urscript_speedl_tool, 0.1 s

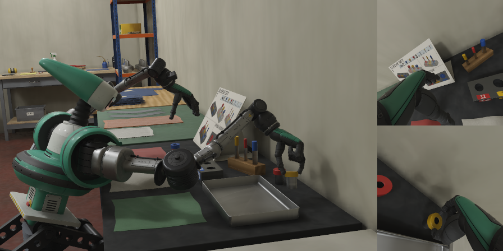R 307 432 1421, -1 93 -37, 100 1 -3, 22, tips 15 20 124, 15 70 125, 6 44 64, -11 42 57, -22 42 52. L -30 311 1845, 0 100 0, -87 0 -50, 96, tips 15 12 123, 21 -106 124, 4 -106 125, -13 -107 122, -28 -104 102. Base. Camera 526, -1 19 98, 100 5 0

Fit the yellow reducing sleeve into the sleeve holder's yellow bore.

speedl(in_tool([0.040, -0.116, -0.146, -0.06, 0.12, -0.26]), a=5) # right
rq_move(235) # right
set_thumb([0.000, 0.012, 0.000]) # right
set_index([0.002, -0.015, -0.001]) # right
set_middle([0.000, 0.000, 0.000]) # right
set_ring([0.000, 0.000, 0.000]) # right
set_little([-0.004, 0.000, -0.009]) # right
speedl(in_tool([0.000, 0.000, 0.000, 0.00, 0.00, 0.00]), a=5) # left
rq_move(0) # left
set_thumb([0.000, 0.000, 0.000]) # left
set_index([0.000, 0.000, 0.000]) # left
set_middle([0.000, 0.000, 0.000]) # left
set_ring([0.000, 0.000, 0.000]) # left
set_little([0.000, 0.000, 0.000]) # left
set_base([0.000, 0.000, 0.00])
